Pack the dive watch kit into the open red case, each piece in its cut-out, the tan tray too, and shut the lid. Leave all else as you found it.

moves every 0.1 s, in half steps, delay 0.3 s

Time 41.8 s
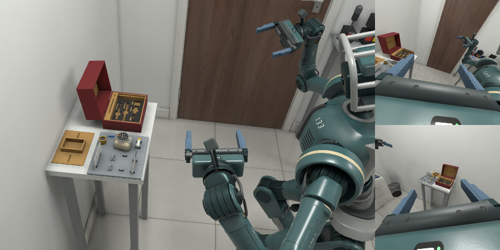C544 R583662536410515459457471585110e653723572 L530652404499514599599490502110e574705338

hold
B503500502
B511501507
B522503515
B534505523
B544507529
B553508534
B560509539
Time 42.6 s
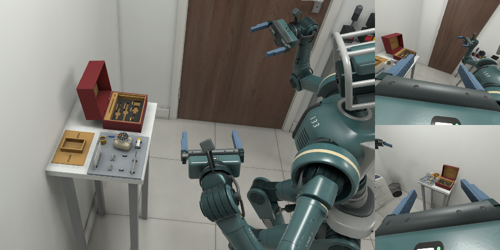C544 R572661535412515456453471584110e641723575 L524652402495514599599490506110e571705338

B564510543
B567511545
B568512546
B567511545
B564511543
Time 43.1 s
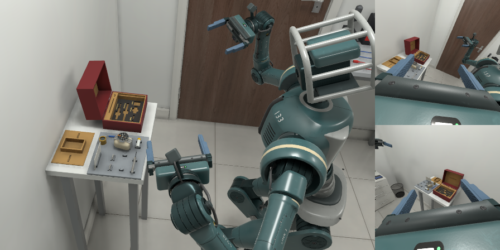C544 R529662532419515444442471576110e592723580 L501652393481514597597490521110e557705336

B559509539
B552508535
B544507529
B534505523
B524503516
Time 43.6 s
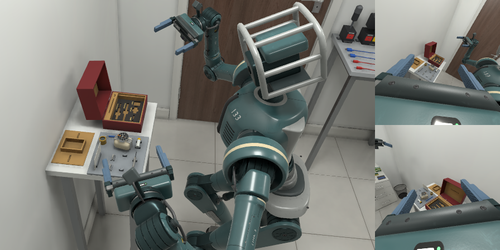C544 R486662521428515432431471566110e541723579 L479653380467514593593489535110e543705331

B512501508
hold
hold
hold
hold
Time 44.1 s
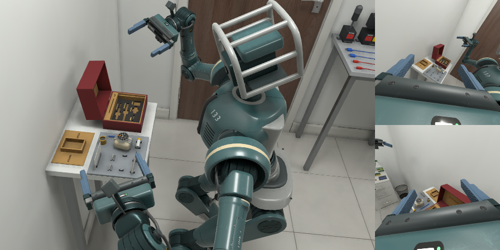C544 R472662516432515428428471563110e524723576 L472652374462514591591490539110e538705329

hold
R500500497501500499500
R494506477507498496500
R488514455515494490500
R480524428522490483500
R476530410529490478500e430432480
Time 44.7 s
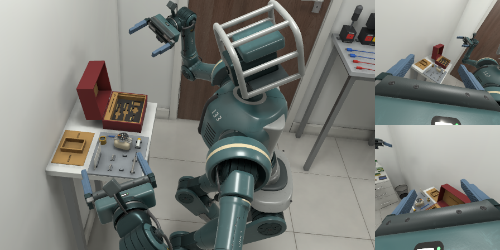C544 R472662515432516429428471563110e524722577 L473652375462514591591490539110e539705329

R474532400534488477500e412428456
R474530397535488475500
R476532399533488474500
R476530399533486474500
R476530399535486475500
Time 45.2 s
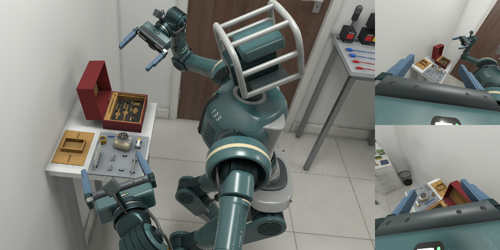C544 R467668494444544430417471548110e506705570 L473652375462514591591490540110e539705329

R476530399535486475500
R476528399535488475500e450434402
R476528401532488475500e464428402 Le500500500
R477526403532488475500e474430400
R479526410531488477500e484430398
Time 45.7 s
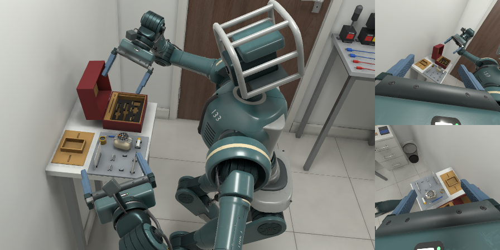C544 R460677468466575444407480529110e488688547 L473652375462514591591490540110e538705330

R483518425525490483500e494442414
R488512449517492488500
R494508469510496493500
R495504482504498496500
R498502490
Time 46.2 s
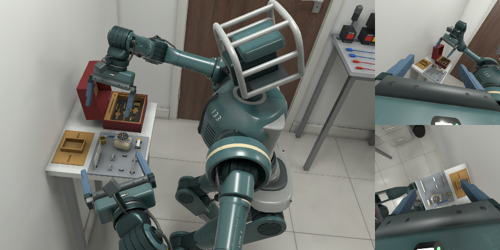C544 R455683446487593464402492516110e484672523 L473652374462514591591490540110e539705329

hold
hold
hold
hold
R523494502500498500460e503488514
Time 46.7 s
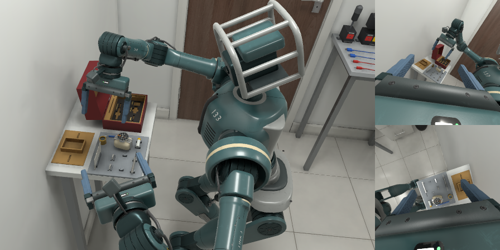C544 R454684443490594467401495514110e484671520 L473652375462514591591490539110e539705329

R550494506501496499460e505484527
R575506511501496499460
R584528511501496496460
R564566509500494494460
R537596505501494496460
R520614502501494496460
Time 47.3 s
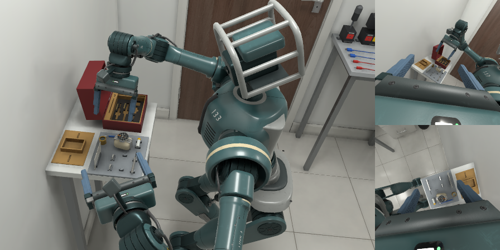C544 R465684444491594467401495512083e485671526 L473652374462514591591490539110e538705329

R516614501501494496462
R513614501501494496500
R511608503500494497500
R509586503500496497500
R507562501
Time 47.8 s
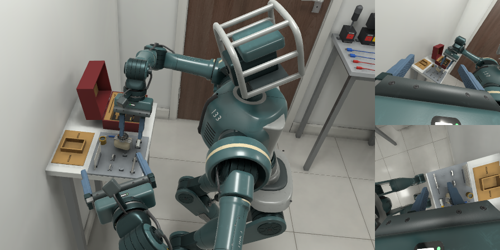C544 R473707445496595468400498508043e484685532 L473652374462514591591490539110e538705329

R503538500501498499500
R501522501
hold
R500502500
hold
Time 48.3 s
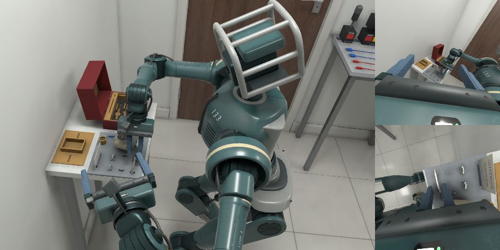C544 R476727445499595468400500504023e485697535 L473652375462514591591490539110e538705329

hold
R500500500
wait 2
R500512489500500500495
R500522480
R500526480500500500496
R500522486
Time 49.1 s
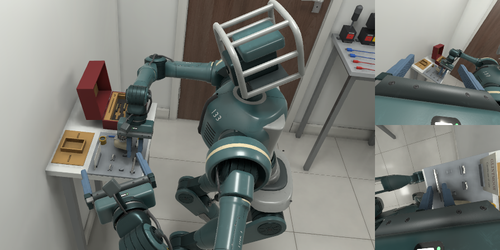C544 R476728445499595468400500504023e485697535 L473652375462514591591490539110e538705329

R498518493
R499512496
hold
hold
R500500500500500500496
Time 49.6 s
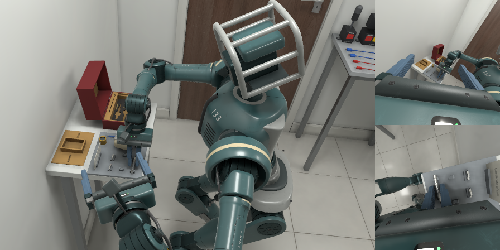C544 R475734441499595468400500504015e485700532 L473652375462514591591490539110e538705329

hold
R500500500500500500496
R500500500500500500497
hold
R500500500500500500497
hold
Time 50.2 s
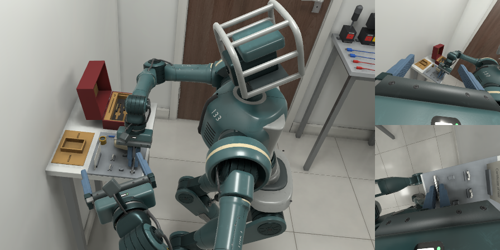C544 R475734441499595468400500504008e485700532 L473652375462514591591490539110e538705329

hold
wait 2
R499484510
R496466521
R494448547
R491442569
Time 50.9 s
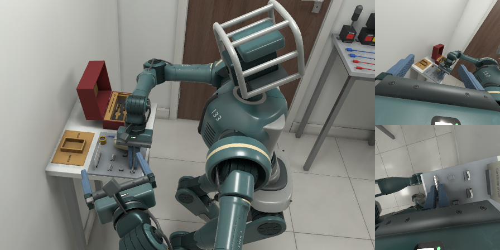C544 R475733442499595468400500504007e485700532 L473652374462514591591490539110e538705329

R489450589
R488464596
R482482602
R475494604500498500500
R464500601
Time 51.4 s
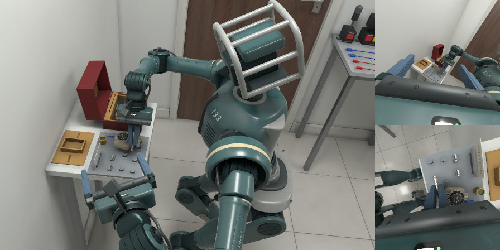C544 R473721460499595468400500504007e489694547 L473652375462514591591490539110e538705329

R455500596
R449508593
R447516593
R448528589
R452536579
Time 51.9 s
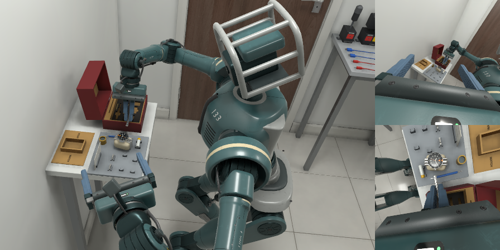C544 R463721486499595467400500503007e499696565 L473652374462514591591490539110e538705329

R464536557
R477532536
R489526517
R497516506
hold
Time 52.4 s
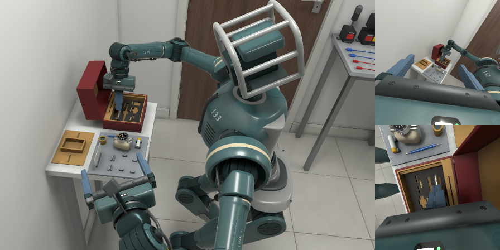C544 R453729504500594467400501503000e505699572 L473652375462514591591490539110e538705329

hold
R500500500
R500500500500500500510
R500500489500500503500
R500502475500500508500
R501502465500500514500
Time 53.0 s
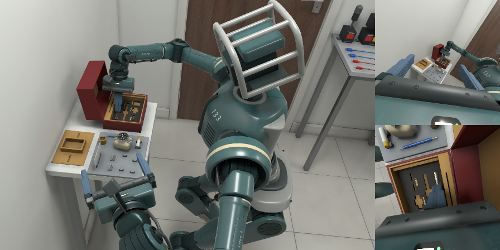C544 R453731505500595468400501503000e506700572 L473652375462514591591490539110e538705329

R501502462502500516500
R499504469502500513500
R498508476
R500510486500500503500
R498510493
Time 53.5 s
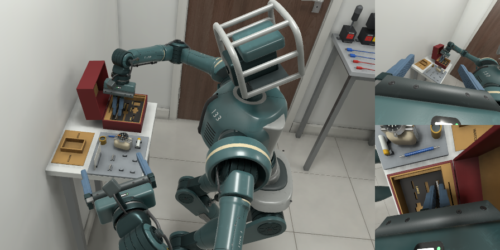C544 R453731497491594468400491503010e504700570 L473652375462514591591490539110e539705329

hold
hold
R500504500500500500497
hold
hold
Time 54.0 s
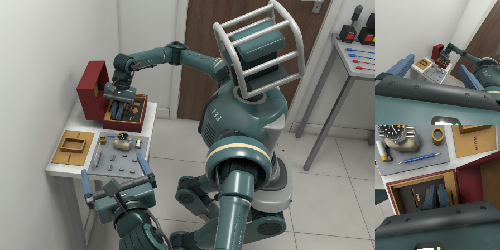C544 R452733495488594469401489503010e504701569 L473652375462514591591490539110e538705329

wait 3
R499502504
R500502508
R500502511
R500502508
R500502506
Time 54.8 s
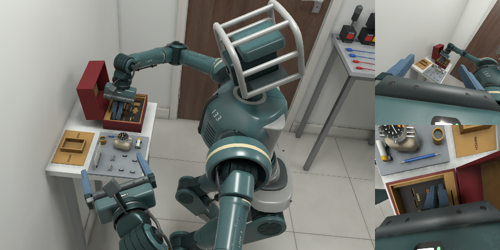C544 R452733495488594469401489503008e504701570 L473652374462514591591490539110e539705329

R500502503500500500503
hold
hold
hold
hold
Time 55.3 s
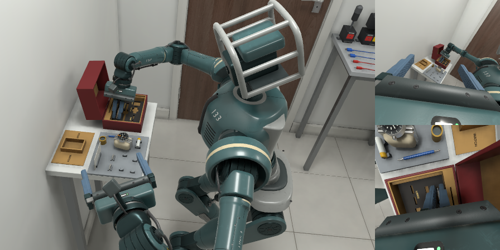C544 R452733497488594468401489503011e505701571 L473652375462514591591490539110e538705329

hold
R501486499
R504466496
R504452479499500499500
R505452457500500497509
R506454428499500496500
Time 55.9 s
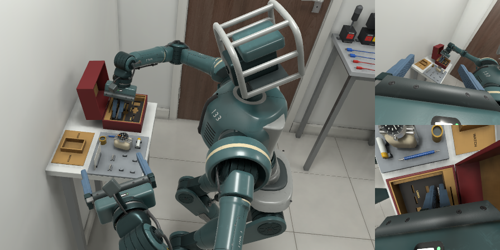C544 R453730496488594468401489503011e504700570 L473652375462514591591490539110e538705329

R507460407497500494500
R508476391497500494500
R508490388498500493500
R508500388
R508506388497500494500
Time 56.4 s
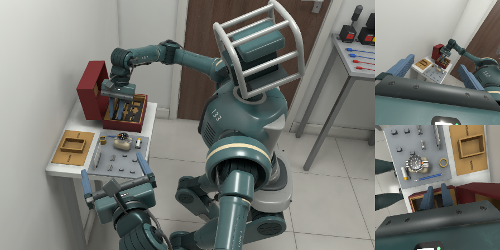C544 R454719477492594467400493503020e493695556 L473652375462514591591490539110e538705329

R507520392497500494500
R505534402497500494500
R506538425
R503534450499502499500
R502524474499502499500
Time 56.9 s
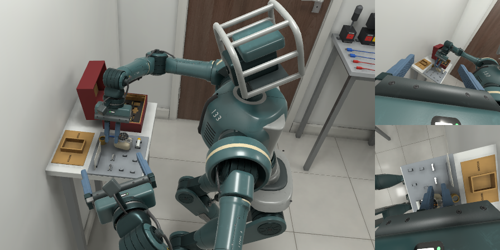C544 R456723449497594466400498503020e485694534 L473652374462514591591490540110e539705329

R500516489
R500508497
hold
hold
hold
